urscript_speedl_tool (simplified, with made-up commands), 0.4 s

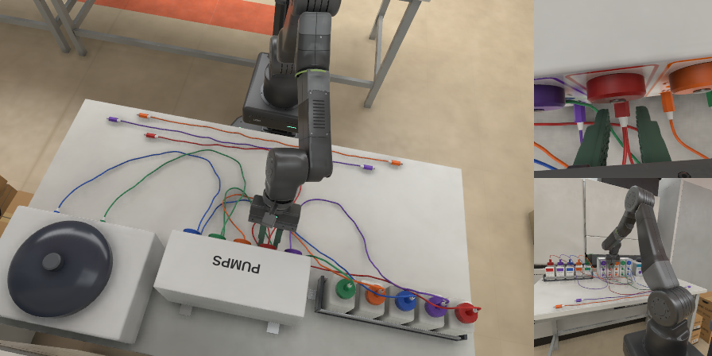R 53 864 274, -10 88 -46, -98 0 22, 24. Base. Camera 972, 5 89 46, 100 -6 0

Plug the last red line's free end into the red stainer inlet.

speedl(in_tool([-0.107, 0.110, -0.127, -0.30, 0.02, 0.55]), a=5)
rq_move(199)
set_base([0.000, 0.000, 0.000])
